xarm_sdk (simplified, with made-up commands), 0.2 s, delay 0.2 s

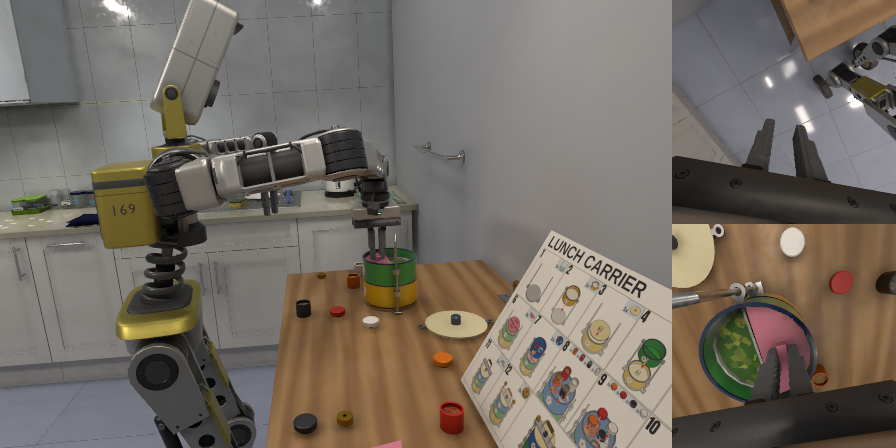R 477 -38 127, 0 0 -100, -99 14 0, 11. L 262 350 183, 0 0 -100, -77 -63 0, 23. Base. Camera 138 -1103 481, 21 95 -24, 97 -23 -6
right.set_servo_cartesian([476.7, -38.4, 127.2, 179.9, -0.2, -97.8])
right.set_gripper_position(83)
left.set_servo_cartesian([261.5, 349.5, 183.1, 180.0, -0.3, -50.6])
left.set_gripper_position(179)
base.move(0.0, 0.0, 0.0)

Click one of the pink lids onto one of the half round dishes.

right.set_servo_cartesian([476.5, -38.5, 116.5, 179.8, -0.1, -97.8])
right.set_gripper_position(0)
